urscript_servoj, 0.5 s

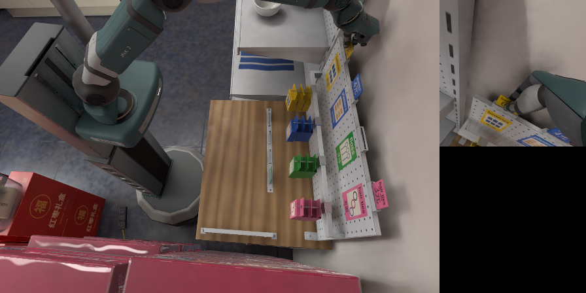R joints -23 44 64 31 22, 735 309 454, -1 24 -97, 100 9 2, 0, tips 16 39 125, 17 54 126, 7 44 65. Torso joints 766. Base. Camera 512 -317 981, -16 38 -91, 97 22 -7
servoj([-0.3936, 0.7696, 1.1232, 0.5498, 0.3882])
rq_move(255)
set_thumb([0.016, 0.039, 0.125])
set_index([0.017, 0.054, 0.126])
set_middle([0.007, 0.044, 0.065])
set_torso([0.766])
set_base([0.000, 0.000, 0.0000])

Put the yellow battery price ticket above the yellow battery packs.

servoj([-0.3942, 0.7696, 1.1236, 0.5492, 0.3890])
rq_move(220)
set_thumb([0.016, 0.028, 0.124])
set_index([0.015, 0.067, 0.125])
set_middle([0.007, 0.044, 0.071])
set_base([0.000, 0.000, 0.0004])
